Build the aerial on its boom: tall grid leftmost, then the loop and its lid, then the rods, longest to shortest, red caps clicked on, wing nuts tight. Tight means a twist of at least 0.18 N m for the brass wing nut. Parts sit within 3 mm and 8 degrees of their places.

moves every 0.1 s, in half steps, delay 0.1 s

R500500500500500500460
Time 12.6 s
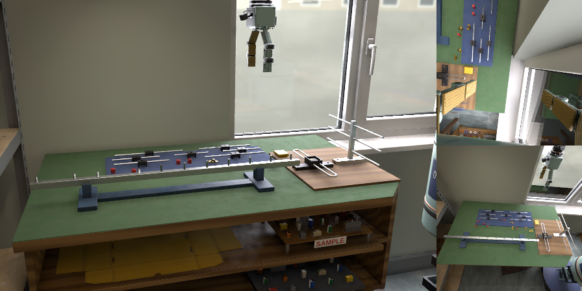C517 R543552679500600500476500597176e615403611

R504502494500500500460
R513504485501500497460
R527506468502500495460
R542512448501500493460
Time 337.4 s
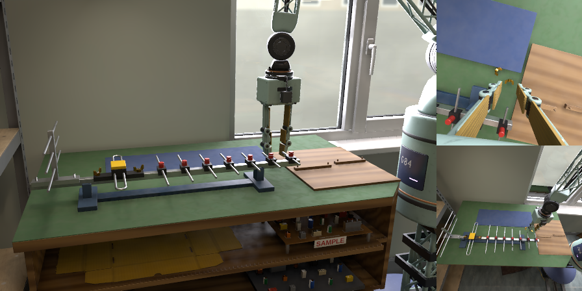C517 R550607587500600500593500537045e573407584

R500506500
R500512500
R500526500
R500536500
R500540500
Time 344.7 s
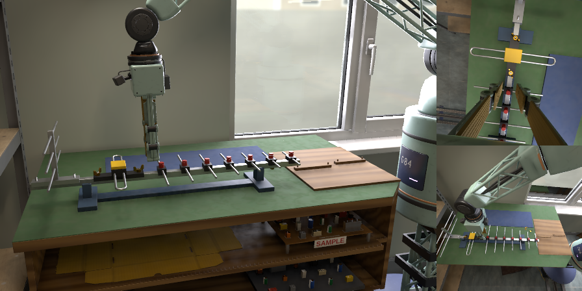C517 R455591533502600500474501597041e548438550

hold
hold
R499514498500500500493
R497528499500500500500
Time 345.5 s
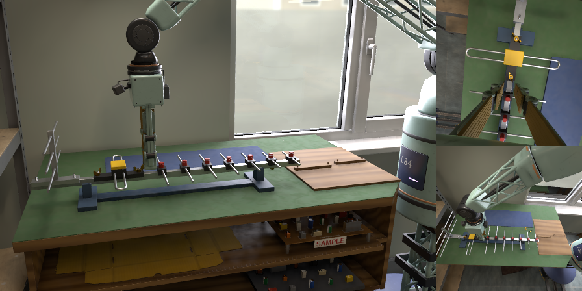C517 R454598532501600500474500596034e546442549

R500534500
R500522500
R500508500
hold
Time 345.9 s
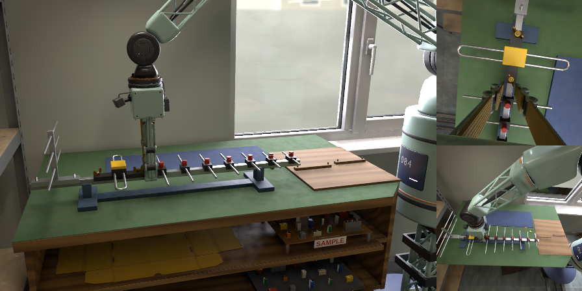C517 R454606532501600500474500596034e543447549

hold
hold
R500500500500500500466
hold
hold
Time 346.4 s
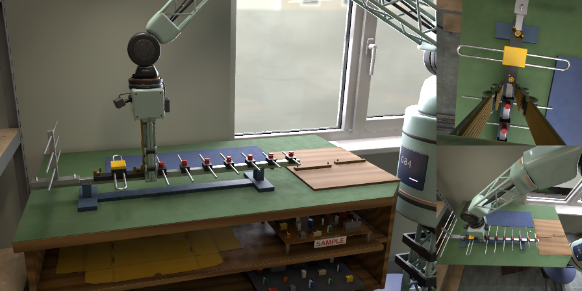C517 R454606532500600500474500596034e543446549

hold
hold
hold
hold
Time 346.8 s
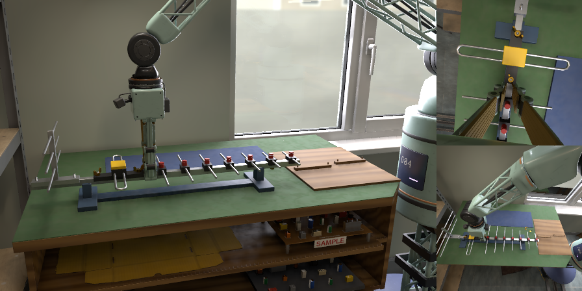C517 R454606533500600500474500596017e543447549

R504500500
R509500500
R519500502
R529500506
R542500509
R550500512
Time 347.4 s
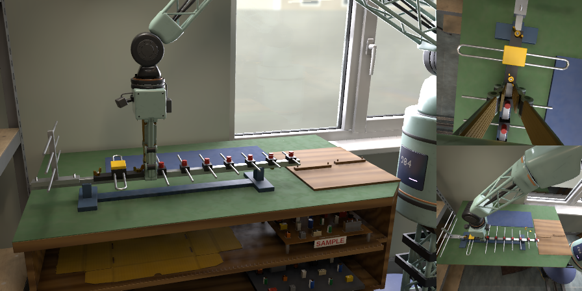C517 R454606533498600500474499596018e545444549

R552500513
R551500514
R551500514
R551500514
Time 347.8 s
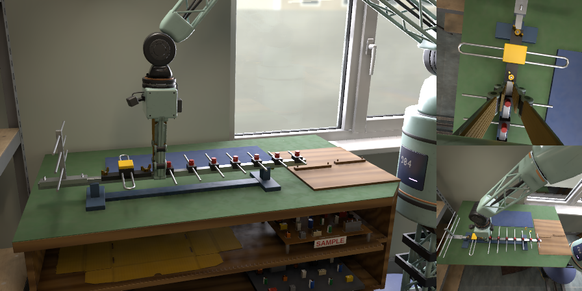C517 R461606534496600499473500596018e548439550

R551500514
R551500516
R549500515
R551500514
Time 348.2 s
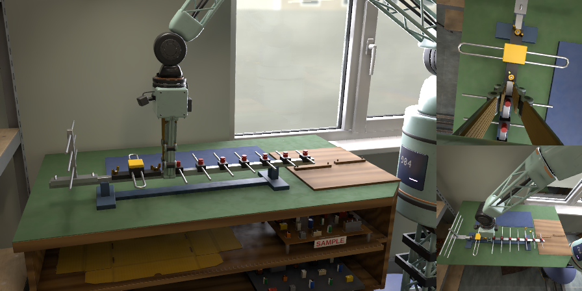C517 R467606536496600499473500596018e550435551

R551500514
R551500514
R551500516
R551500514
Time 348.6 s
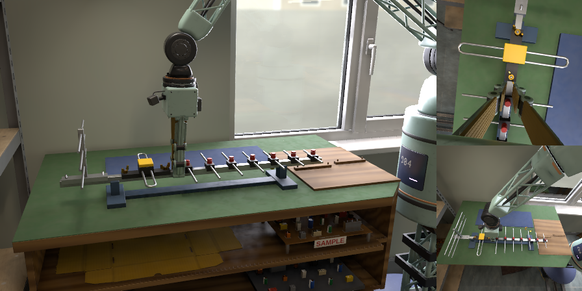C517 R473606538496600499473500596018e553431552

R549500515
R545500512
R538500511
R531500510
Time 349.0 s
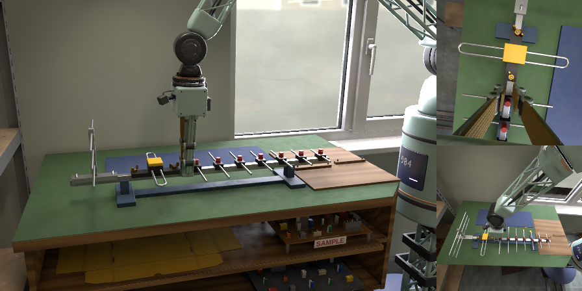C517 R480606540496600499473500596018e555428553

hold
R518500505
R510500502
R503500501
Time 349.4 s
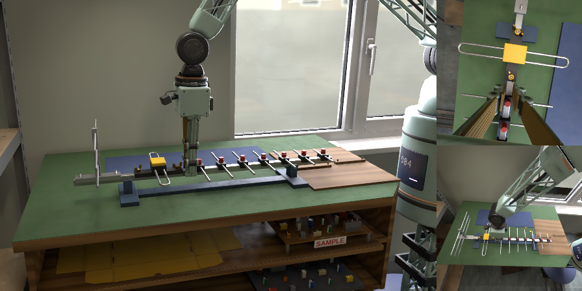C517 R482606540497600499473500596018e555428553

R500500500
hold
hold
R501500502500500500510
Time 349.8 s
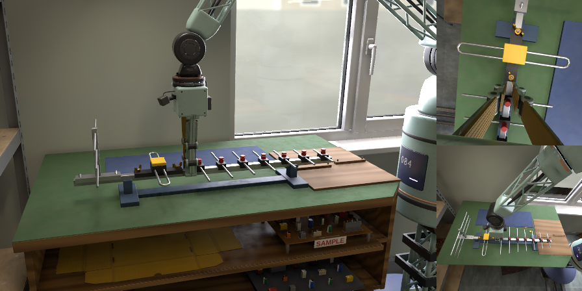C517 R482606540500600500474500596018e554429553

R501500502500500500509
R500500500
hold
R500494500
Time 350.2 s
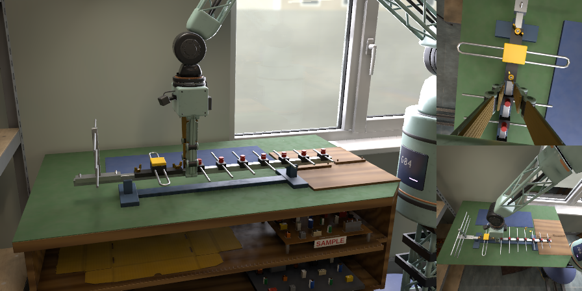C517 R482606540500600500473500596027e554429553

R500482500
R501460502
R503434501
R516426510500496500500
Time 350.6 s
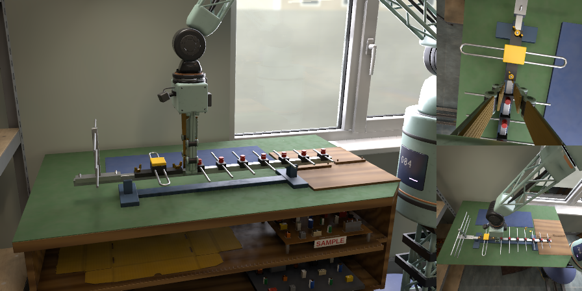C517 R482602540499600500473500596027e556426553

R536434525500490500500
R560460545499484498500
R583486561501478497500
R598502569501474497500
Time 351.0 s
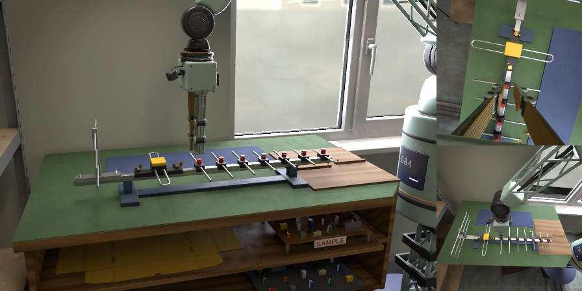C517 R489589545499600500467500594027e566415557

R604508573501472497500
R604510573501472497500
R604510573501472497500
R602508574503474497500
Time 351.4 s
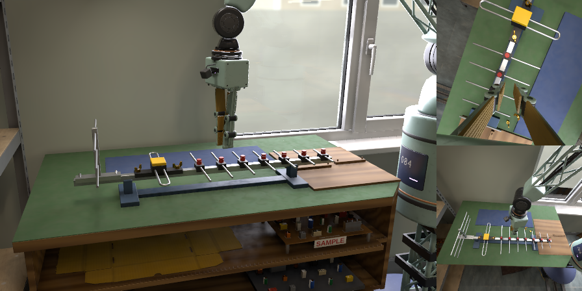C517 R510590560498600499449500586027e574406566

R602508574502474495500
R602510572502472495500
R602510572503472497500
R594518565503474497500
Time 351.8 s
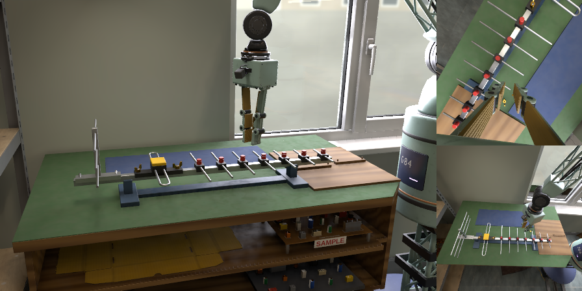C517 R531592576498600499433500574027e581400576

R578534554502478495500
R552552537502486495500
R529558520
R511548506503498497500
